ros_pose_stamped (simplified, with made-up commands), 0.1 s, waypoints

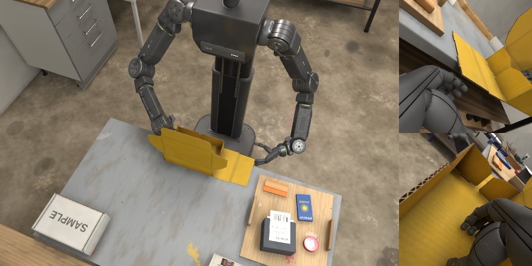R 451 -44 875, 1 0 -100, 4 100 0, 43, tips 12 12 105, 18 67 106, 3 68 106, -10 68 102, -23 70 92. L 326 250 849, -4 -100 -6, -97 2 23, 66, tips 13 -1 104, 17 -79 105, 3 -79 105, -11 -79 102, -23 -77 91. Base. Camera 1042 275 2109, -49 -20 -85, -37 93 -1
right_pose: {position: {x: 0.4506, y: -0.0441, z: 0.8752}, orientation: {x: 0.022, y: 1.000, z: 0.002, w: 0.004}}
right_gripper: {position: 0.0431}
right_thumb: {thumb_x: 0.0123, thumb_y: 0.0117, thumb_z: 0.1048}
right_index: {index_x: 0.0177, index_y: 0.0671, index_z: 0.1058}
right_middle: {middle_x: 0.0033, middle_y: 0.0678, middle_z: 0.1056}
right_ring: {ring_x: -0.0100, ring_y: 0.0676, ring_z: 0.1018}
right_little: {little_x: -0.0226, little_y: 0.0700, little_z: 0.0917}
left_pose: {position: {x: 0.3255, y: 0.2496, z: 0.8492}, orientation: {x: 0.562, y: -0.464, z: 0.416, w: 0.544}}
left_gripper: {position: 0.0656}
left_thumb: {thumb_x: 0.0125, thumb_y: -0.0005, thumb_z: 0.1042}
left_index: {index_x: 0.0172, index_y: -0.0788, index_z: 0.1053}
left_middle: {middle_x: 0.0031, middle_y: -0.0786, middle_z: 0.1051}
left_ring: {ring_x: -0.0108, ring_y: -0.0792, ring_z: 0.1024}
left_little: {little_x: -0.0226, little_y: -0.0769, little_z: 0.0909}
base: {forward: 0.0000, left: 0.0000, turn_left: 0.000}

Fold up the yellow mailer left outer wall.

right_pose: {position: {x: 0.4491, y: -0.0464, z: 0.8666}, orientation: {x: 0.022, y: 1.000, z: -0.005, w: 0.000}}
right_gripper: {position: 0.0410}
right_thumb: {thumb_x: 0.0116, thumb_y: 0.0127, thumb_z: 0.1044}
right_index: {index_x: 0.0177, index_y: 0.0670, index_z: 0.1062}
right_middle: {middle_x: 0.0031, middle_y: 0.0673, middle_z: 0.1062}
right_little: {little_x: -0.0227, little_y: 0.0701, little_z: 0.0916}
left_pose: {position: {x: 0.3382, y: 0.2489, z: 0.8486}, orientation: {x: 0.565, y: -0.463, z: 0.414, w: 0.543}}
left_gripper: {position: 0.0662}
left_thumb: {thumb_x: 0.0122, thumb_y: 0.0006, thumb_z: 0.1045}
left_middle: {middle_x: 0.0032, middle_y: -0.0791, middle_z: 0.1051}
left_ring: {ring_x: -0.0110, ring_y: -0.0789, ring_z: 0.1021}
left_little: {little_x: -0.0232, little_y: -0.0798, little_z: 0.0895}
base: {forward: -0.0002, left: -0.0007, turn_left: 0.000}
